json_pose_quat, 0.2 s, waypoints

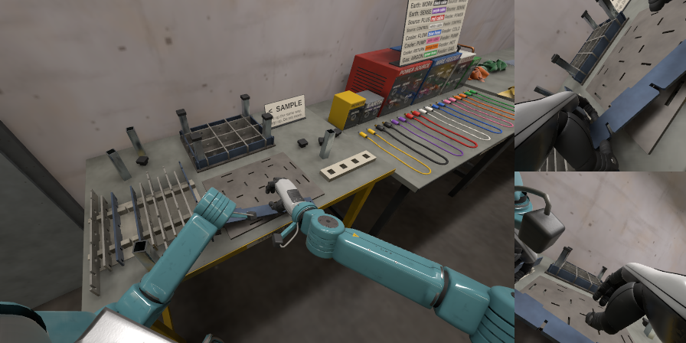R 511 124 111, 34 50 -80, 73 39 55, 22, tips 15 28 124, 21 65 125, 4 65 125. L 418 269 40, -9 8 -99, -79 -62 2, 20, tips 17 -23 106, 19 -71 107, 6 -45 63. Base. Head 20 44. Camera 118 28 607, 68 24 -70, 33 -94 0
{"right": {"position": [0.511, 0.124, 0.111], "rotation": [0.030, 0.451, 0.834, 0.316], "gripper": 0.022, "thumb": [0.015, 0.028, 0.124], "index": [0.021, 0.065, 0.125], "middle": [0.004, 0.065, 0.125]}, "left": {"position": [0.418, 0.269, 0.040], "rotation": [0.015, -0.897, 0.438, 0.058], "gripper": 0.020, "thumb": [0.017, -0.023, 0.106], "index": [0.019, -0.071, 0.107], "middle": [0.006, -0.045, 0.063]}, "base": [0.000, 0.000, 0.000], "head": [0.341, 0.769]}

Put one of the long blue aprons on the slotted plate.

{"right": {"index": [0.021, 0.066, 0.126]}, "left": {"position": [0.418, 0.268, 0.045], "rotation": [0.019, -0.896, 0.440, 0.064], "gripper": 0.005, "thumb": [0.018, -0.045, 0.098], "index": [0.021, -0.049, 0.097], "middle": [0.006, -0.045, 0.062]}, "head": [0.344, 0.769]}
